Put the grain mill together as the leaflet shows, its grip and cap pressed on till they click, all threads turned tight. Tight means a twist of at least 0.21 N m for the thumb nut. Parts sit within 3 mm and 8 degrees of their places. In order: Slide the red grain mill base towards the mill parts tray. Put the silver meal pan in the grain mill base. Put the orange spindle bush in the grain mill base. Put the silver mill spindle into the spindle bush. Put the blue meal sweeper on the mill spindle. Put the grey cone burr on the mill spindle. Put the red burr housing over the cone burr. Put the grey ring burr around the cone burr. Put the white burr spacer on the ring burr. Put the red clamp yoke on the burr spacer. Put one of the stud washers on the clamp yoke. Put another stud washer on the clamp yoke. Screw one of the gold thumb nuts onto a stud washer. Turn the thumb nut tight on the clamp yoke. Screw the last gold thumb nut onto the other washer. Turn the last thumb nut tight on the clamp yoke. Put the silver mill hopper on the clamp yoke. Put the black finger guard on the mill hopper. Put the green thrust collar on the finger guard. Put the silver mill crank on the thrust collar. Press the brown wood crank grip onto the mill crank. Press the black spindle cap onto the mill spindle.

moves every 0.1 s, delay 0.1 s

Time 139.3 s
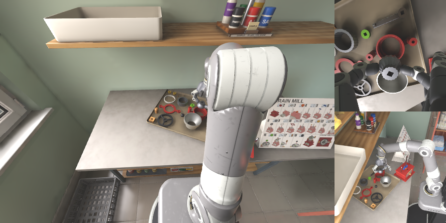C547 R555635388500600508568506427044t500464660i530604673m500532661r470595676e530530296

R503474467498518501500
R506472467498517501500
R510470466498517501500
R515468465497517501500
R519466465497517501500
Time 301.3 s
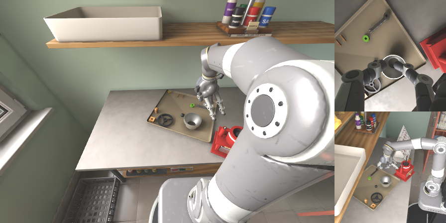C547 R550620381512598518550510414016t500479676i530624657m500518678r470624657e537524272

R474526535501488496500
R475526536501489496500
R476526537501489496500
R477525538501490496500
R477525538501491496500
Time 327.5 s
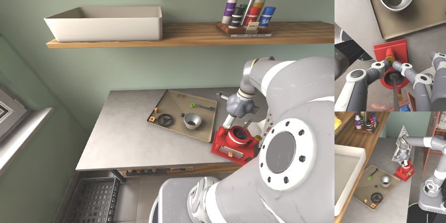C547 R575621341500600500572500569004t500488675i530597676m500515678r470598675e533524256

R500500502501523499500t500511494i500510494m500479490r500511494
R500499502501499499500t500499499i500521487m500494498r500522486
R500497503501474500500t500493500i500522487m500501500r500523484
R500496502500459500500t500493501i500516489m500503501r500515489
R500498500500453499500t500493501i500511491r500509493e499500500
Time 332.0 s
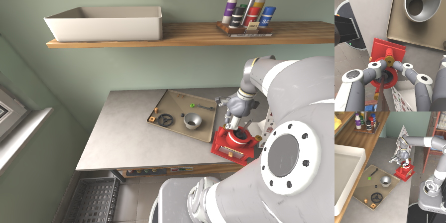C547 R575620341500600500513500599014t500480676i530619662m500517678r470624658e534524255

R500500500500451500500i500505496
R500500500500451499500r500504497
R500500500500451499500
R500500500499451500500i500504496r500503497
R500500500499451500500
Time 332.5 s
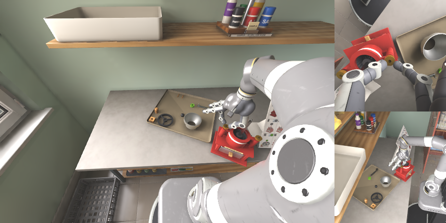C547 R575620341501600500426500568013t500480676i530622659m500517678r470625657e535524254

R500500500500451500500
R500500499500451500500i500504496
R500502500500452500500
R500504500500453500500t500502500i500504497m500498500
R500503500500468500500t500505500m500495500
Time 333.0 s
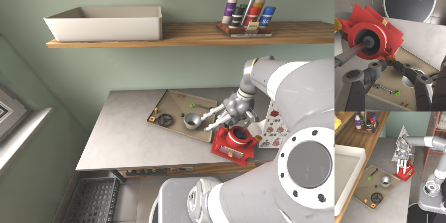C547 R575620341500600500402500480013t500481676i530621660m500517678r470625656e537524253

R501502500500488500500m500499500
Rt500505500m500501500
Rt500505500m500501500
Rt500505500
Rt500505500
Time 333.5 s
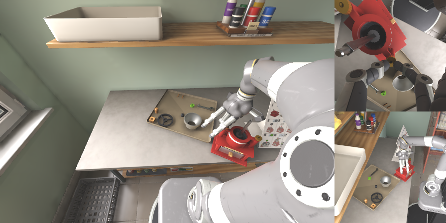C547 R575621341500600500408500460008t500487676i530625657m500518678r470625656e538524253

R500502500500502499500t500505498i500498501m500490497r500498502
R500502499500518500500t500512494i500494505m500478491r500493506
R500502500500538500500t500519489i500493506m500467483
R501502500500548500500i500492506m500466482r500493506
R500502500500550500500i500492506r500492506
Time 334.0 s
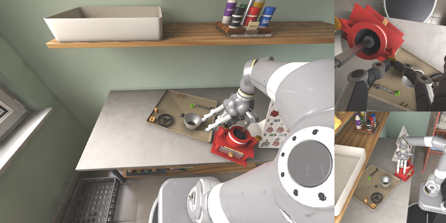C547 R575621341500600500400500497005t500489675i530619662m500517678r470619661e537524254

R500502500500550500500i500492506r500492506
R500502500500550500500i500492505r500492506
R500502500500551500500i500492505r500492505
R500502501500551501500i500492505r500492505
R500502501501550501500i500492505r500493504
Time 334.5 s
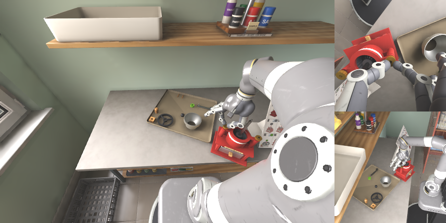C547 R575621341501600500440501580005t500488676i530607670m500516678r470608670e536524254

R499502501501550500500i500492505r500493504
R499502501501550500500
R499502501501550500500i500496502r500495502
R499502502501551500500
R499502502501551500500r500497501e494500503
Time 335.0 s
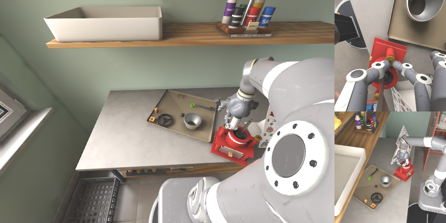C547 R575621341501600500530500595005t500488676i530598675m500516678r470599675e534524255

R499502502501550500500i500499500r500496502
R499502503501549500500i500499500
R499501503501535500500t500517491i500503498m500472486r500502499
R500500503t500506496i500516491m500485494r500516491
R500498503502489500500t500496500i500524485m500498499r500521488
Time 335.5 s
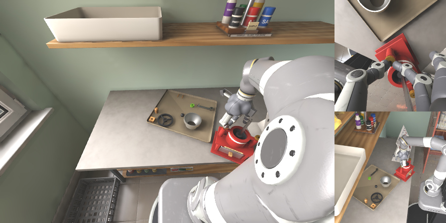C547 R575621340500600499588500547005t500487676i530598675m500515678r470597676e533524256

R500497503501467500500t500494500m500502500r500521487
R499497502500455499500t500494501i500515488r500515488
R500499501500452500500r500510492
R500500500500451500500
R500500500500451500500t500499500
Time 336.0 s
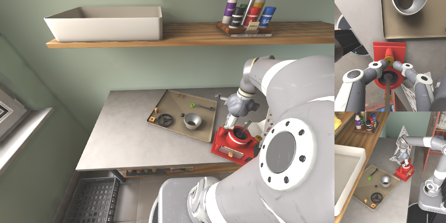C547 R575620341500600500537500593012t500481676i530623658m500517678r470623658e534524255

R499500500500451500500
R500500500500451500500
R500500500500452500500r500501499
R500500500500452500500
R500500500499451500500
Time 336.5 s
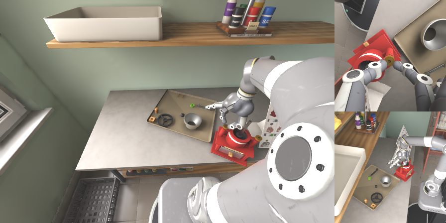C547 R575620341500600501446500584013t500481676i530624657m500517678r470624658e535524254

R500500500499451499500
R500500500500451499500
R500500499500451500500
R500501500500451500500
R500503500500451500500
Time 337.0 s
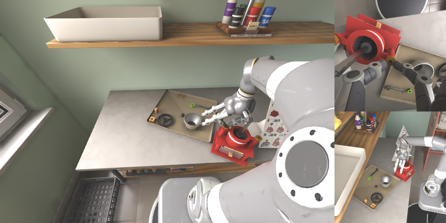C547 R575620341500600500400500504013t500481676i530624657m500517678r470623658e537524253

R500503500499463500500t500505500m500496501
R501502500500483500500m500501500
R501502500500508500500t500505500
R501502500500532500500t500505500
R500502501500546500500t500505500
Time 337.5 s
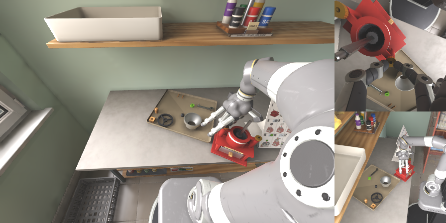C547 R575621341500600500404500474010t500485676i530624657m500518678r470623658e538524254

R500502500500550500500t500505500
R500502500500550500500t500505498i500499501m500493498r500501499
R499502499500551500500t500513494i500496503m500480492r500498502
R499502499500551501500t500519490i500494505m500468485r500494505
R499502499500550501500t500521489i500492506m500467483r500491507
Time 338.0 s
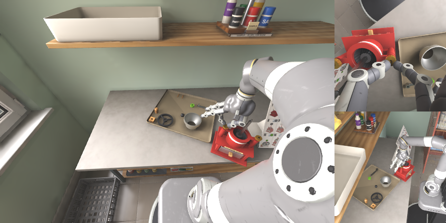C547 R575621341501600500422501563005t500489676i530622658m500517678r470622660e536524254

R498502500500550501500i500492506r500491507
R498502500501550500500i500492506r500493505
R498502501501550500500i500492505r500497502
R498502501501550501500i500492505
R498502502501550501500i500492505r500501499e494500504
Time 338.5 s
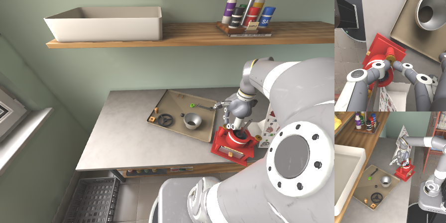C547 R575621341501600500506500600005t500488676i530611667m500516678r470607671e535524255

R497502503501550501500
R498502503501550500500i500494504
R498502504501551500500i500494504
R498502504502541500500t500520489i500497502m500470484r500506496
R499500505502521500500t500511494i500508496m500481491r500514491
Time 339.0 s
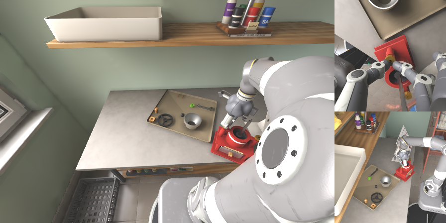C547 R575621340500600499584500555005t500488676i530601673m500516678r470603673e533524257

R499499505501497500500t500498498i500519488m500495498r500520485
R499498505501472500500t500493500i500519487m500501500r500517487
R499497504501457500500t500493500i500514489m500502501r500510492
R500498501501453500500t500494501i500508493m500503501r500505496
R500499500501452500500t500497501r500504496
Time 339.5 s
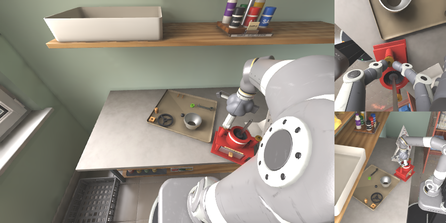C547 R575620341500600500558500581011t500482675i530621660m500516678r470621660e533524256

R500500500500451500500t500499500r500503497
R500500500500451500500t500501500r500503497
R500500500500451500500t500501500r500504496
R500500500500451499500
R499500500500451499500
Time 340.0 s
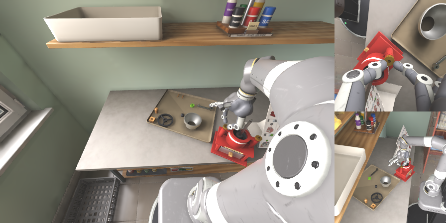C547 R575620341500600501467500595013t500481676i530624657m500517678r470622660e535524255

R500500500499451500500r500505496
R500500500499452500500
R500500500500452500500r500503497
R500500499500451500500
R500501500500451500500
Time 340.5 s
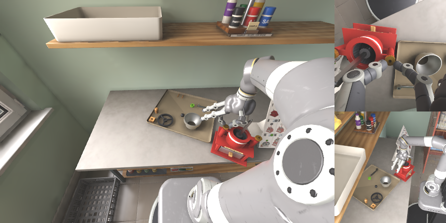C547 R575620341500600500404500528013t500481676i530624657m500517678r470625656e536524254

R500503500500451499500
R500503500500457499500t500505500m500495500
R500502500500477500500m500499500
R501502500499494500500t500505500m500501500
Rt500505500m500501500
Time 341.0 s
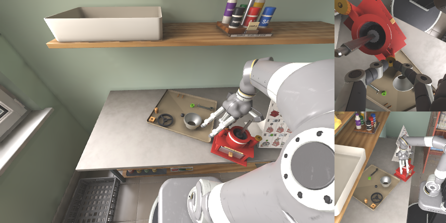C547 R575621341500600501408500461009t500485676i530624657m500517678r470625656e538524253

R501502500t500505500
Rt500505500
Rt500505498i500499501m500491497r500498502
R500502500500507500500t500512494i500495505m500478491r500493506
R500502500500526500500t500519489i500493506m500467483
R501502500500543500500t500519489i500492506m500466482r500493506
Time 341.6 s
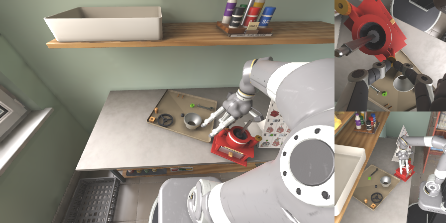C547 R575621341500600500407500464004t500489676i530623658m500517678r470623658e538524254

R501502500500549500500i500492506r500492506
R500502500501550500500i500492506r500492506
R500502500501551500500i500492505r500492506
R500502501500551500500i500492505m500467483r500492505
R500502501500550500500i500492505r500492505
